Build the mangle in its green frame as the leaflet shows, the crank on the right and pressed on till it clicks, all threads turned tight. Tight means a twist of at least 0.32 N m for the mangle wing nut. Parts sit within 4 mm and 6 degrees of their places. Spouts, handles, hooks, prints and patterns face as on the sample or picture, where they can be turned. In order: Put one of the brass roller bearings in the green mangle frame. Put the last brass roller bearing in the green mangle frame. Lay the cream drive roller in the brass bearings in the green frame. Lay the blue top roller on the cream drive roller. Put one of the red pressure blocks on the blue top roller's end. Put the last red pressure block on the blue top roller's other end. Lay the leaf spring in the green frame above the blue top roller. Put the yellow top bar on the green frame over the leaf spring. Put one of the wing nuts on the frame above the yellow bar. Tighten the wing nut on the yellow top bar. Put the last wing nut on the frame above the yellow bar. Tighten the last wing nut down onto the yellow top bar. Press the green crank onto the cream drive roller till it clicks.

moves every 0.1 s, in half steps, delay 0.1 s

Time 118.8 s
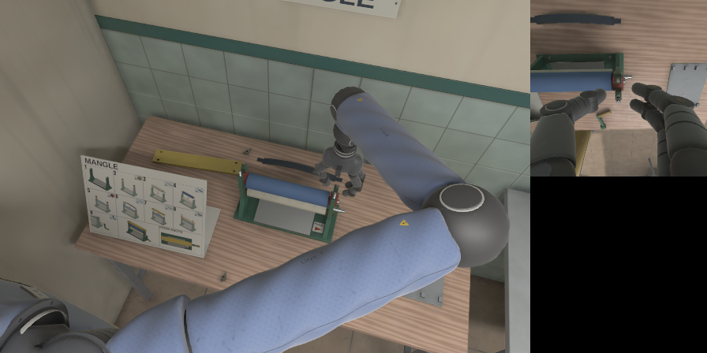C558 R551767412502600500592498462041t500467677i515531679m485531678e567636313

R472498570498546501500
R467526587498548501500
R462538596500548500500
R461538594502546499500
R460536592502546499500
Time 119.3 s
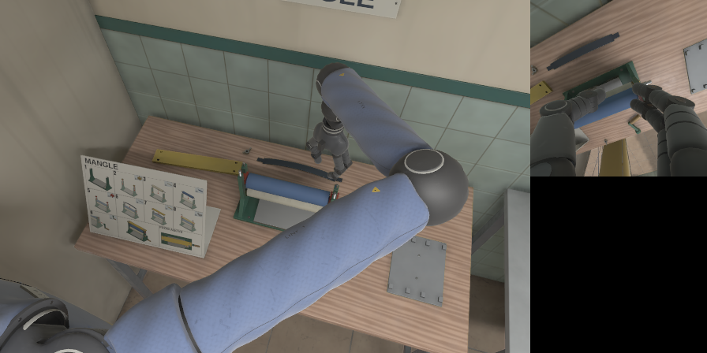C558 R543770433501600498569498427042t500467677i515532679m485532678e560639331

R461538590503546501500
R465544584502546499500
R468550576502546499500
R472558568504546498500
R475562560504546498500e449562560
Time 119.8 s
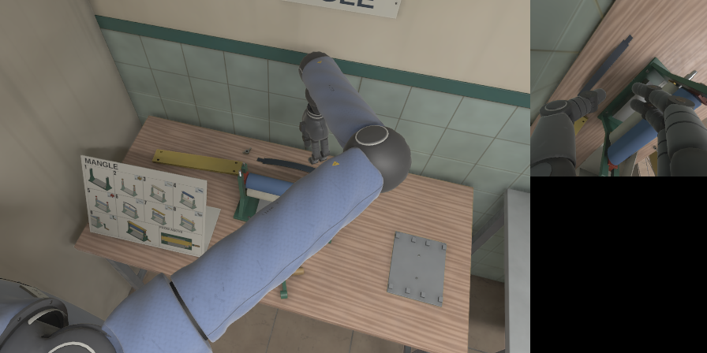C558 R534782455500600498533498406042t500467677i515532679m485531678e546652353

R479570550502546499500
R483574544502546499500
R487580531504546498500
R489578522504542498500
R494570511504536498500
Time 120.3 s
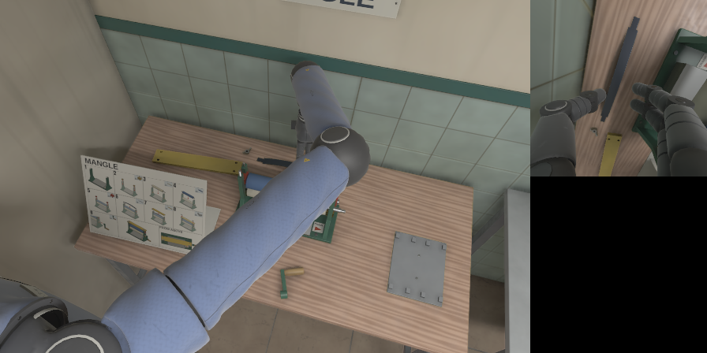C558 R530800466499600499495499400042t500467677i515532679m485531678e534669366

R496560506502530499500
R498546501501522497500
R496530502501514497500
R496514500
R499502498502502499500
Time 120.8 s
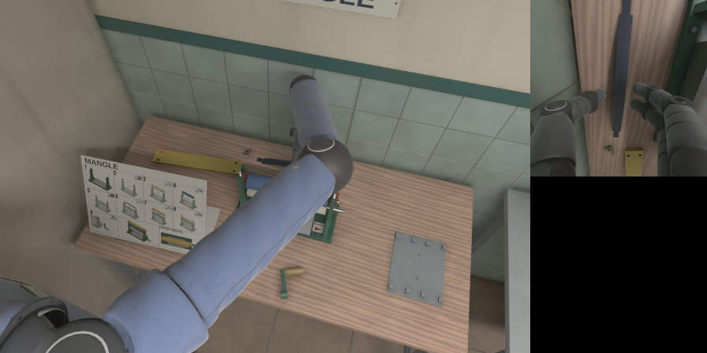C558 R529816469500600500470500404042t500467677i515532679m485531678e528681369

hold
R498496496
hold
hold
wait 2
R492512497
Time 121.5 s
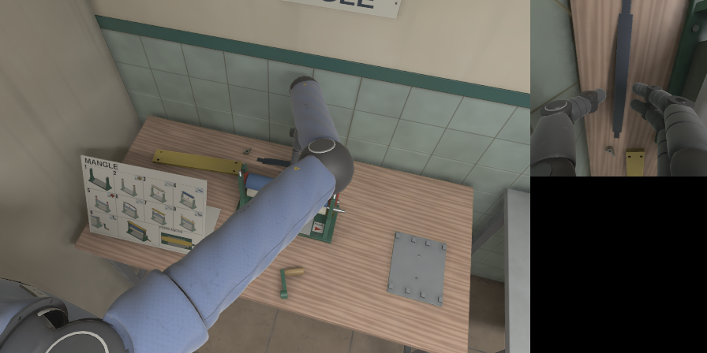C558 R529816469500600501470501405042t500467677i515532679m485531678e528682368

R488528496498500501500i500498500m500499500
R487542495t500504499i500496499m500497499
R492540497t500503500i500495500m500496500
R495534498t500505500i500494500m500495500
R497524497t500504500i500495500m500495500
